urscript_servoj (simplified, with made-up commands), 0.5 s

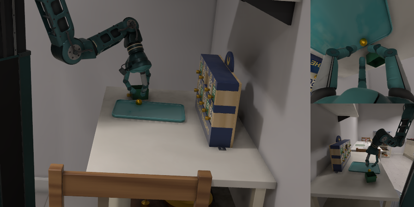R joints -71 13 97 -37 -107 -81, 262 357 65, 3 21 -98, -81 57 10, 31, tips 0 -24 152, 21 12 152, -21 12 152. Torso joints 783. Base. Camera 1025 -971 583, -43 83 -35, 87 48 7
servoj([-1.2421, 0.2249, 1.6867, -0.6503, -1.8671, -1.4175])
rq_move(201)
set_thumb([0.000, -0.024, 0.152])
set_index([0.021, 0.012, 0.152])
set_middle([-0.021, 0.012, 0.152])
set_torso([0.783])
set_base([0.000, 0.000, 0.0000])

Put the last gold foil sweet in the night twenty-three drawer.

servoj([-1.2430, 0.2114, 1.7075, -0.6464, -1.8584, -1.4556])
rq_move(200)
set_thumb([0.000, -0.024, 0.153])
set_base([0.000, 0.000, 0.0005])
